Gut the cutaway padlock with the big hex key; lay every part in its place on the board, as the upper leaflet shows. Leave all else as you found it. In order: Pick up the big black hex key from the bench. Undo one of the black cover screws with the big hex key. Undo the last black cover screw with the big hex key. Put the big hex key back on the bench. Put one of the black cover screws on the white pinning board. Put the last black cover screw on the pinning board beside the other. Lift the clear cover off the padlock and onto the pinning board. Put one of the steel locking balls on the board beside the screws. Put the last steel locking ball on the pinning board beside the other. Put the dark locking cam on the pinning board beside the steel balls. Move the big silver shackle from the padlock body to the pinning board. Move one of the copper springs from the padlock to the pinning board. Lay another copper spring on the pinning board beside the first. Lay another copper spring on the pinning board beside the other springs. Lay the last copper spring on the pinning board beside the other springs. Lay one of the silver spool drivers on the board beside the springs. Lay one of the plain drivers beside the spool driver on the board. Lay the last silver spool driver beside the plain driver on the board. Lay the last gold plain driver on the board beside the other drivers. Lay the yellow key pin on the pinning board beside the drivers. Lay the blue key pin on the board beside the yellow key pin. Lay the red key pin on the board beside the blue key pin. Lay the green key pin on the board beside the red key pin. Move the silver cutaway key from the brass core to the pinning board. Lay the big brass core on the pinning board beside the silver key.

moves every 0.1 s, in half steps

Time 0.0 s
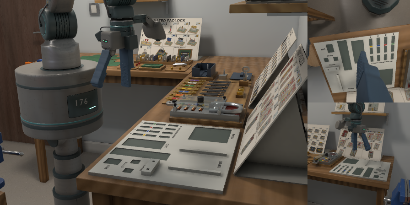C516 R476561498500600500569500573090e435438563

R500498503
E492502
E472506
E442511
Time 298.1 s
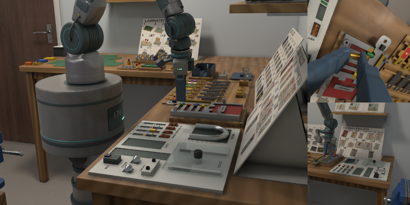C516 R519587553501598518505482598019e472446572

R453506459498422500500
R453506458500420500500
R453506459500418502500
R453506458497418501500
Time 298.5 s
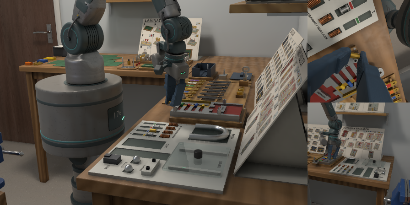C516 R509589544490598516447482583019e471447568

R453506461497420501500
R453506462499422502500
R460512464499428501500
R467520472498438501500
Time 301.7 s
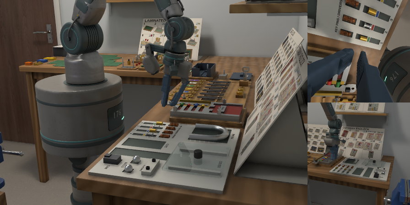C516 R509588540482598506407481532013e473447568

R586496553501500504500
R584496554
R583496552503500501500
R583498552503500501500
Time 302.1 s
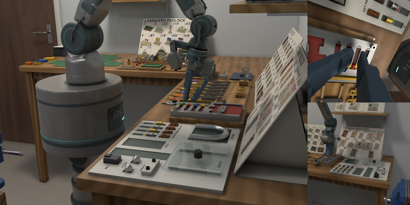C516 R528587551479597507408478532013e483452573

R580504549503500501500
R554518535503502501500
R522532516
R504524505
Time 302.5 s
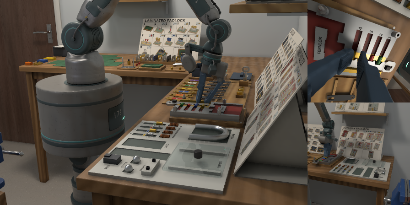C516 R538593557477597508409476532013e492458575

hold
hold
hold
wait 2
R497498499
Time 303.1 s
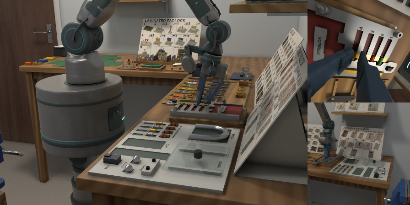C516 R538593557478597508408477532013e492458575

hold
hold
hold
R498506501
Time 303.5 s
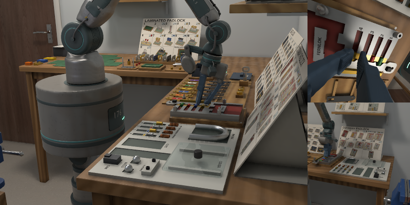C516 R538593557478597508408477532013e492458575

R499514498
R499514498
R500508500
R504502501500498500500
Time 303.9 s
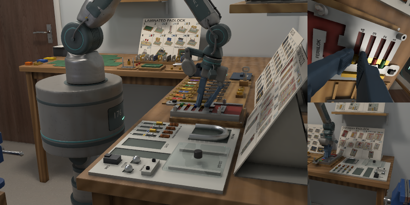C516 R538595557478597508408476532013e494460574

R508502497
R508502497
hold
hold
